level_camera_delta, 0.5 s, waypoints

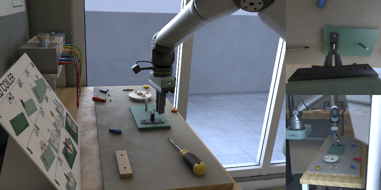R 71 351 880, 1 100 -1, -32 1 95, 8. Base. Camera 429, 1 32 95, 100 -3 0

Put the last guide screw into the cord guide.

R500510501500500500493
